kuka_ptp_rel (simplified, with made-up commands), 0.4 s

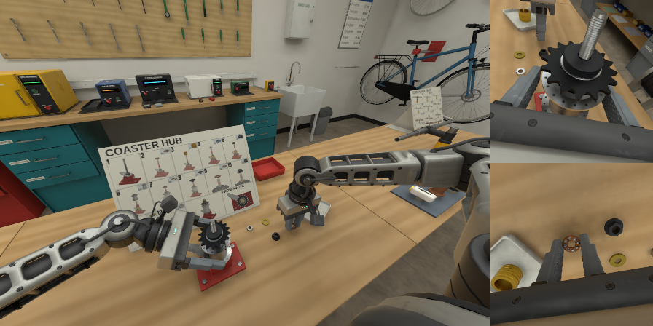R joints 75 78 -95 123 -104 76 -128, 332 -318 29, 0 0 -100, 8 100 0, 24. L joints 62 29 -85 98 -51 47 -76, 334 -85 100, -37 -85 -37, -92 40 0, 80. Torso joints 433. Base. Camera 119 -40 475, 74 -38 -56, -45 -89 0

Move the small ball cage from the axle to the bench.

R: PTP_REL {A1 -1.56, A2 -0.51, A3 -0.70, A4 -0.77, A5 -1.52, A6 -1.72, A7 0.24}
R: GRIP(14.3)
L: PTP_REL {A1 -0.86, A2 -0.29, A3 -0.07, A4 -0.85, A5 -0.16, A6 0.09, A7 -1.00}
